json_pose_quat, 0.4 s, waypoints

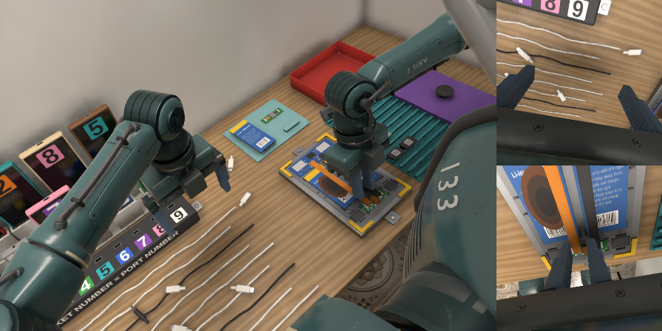R 320 -124 41, -21 0 -98, 0 -100 0, 20. L 458 144 128, 0 0 -100, 0 -100 0, 110. Base. Camera 64 247 655, 57 -32 -76, -63 -76 -16
{"right": {"position": [0.320, -0.124, 0.041], "rotation": [0.002, -0.995, -0.002, 0.104], "gripper": 0.020}, "left": {"position": [0.458, 0.144, 0.128], "rotation": [0.000, -1.000, 0.000, 0.000], "gripper": 0.110}, "base": [0.000, 0.000, 0.000]}

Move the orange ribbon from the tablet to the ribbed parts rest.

{"right": {"position": [0.315, -0.118, 0.039], "rotation": [0.001, -0.993, 0.001, 0.122]}, "left": {"position": [0.459, 0.144, 0.128]}}
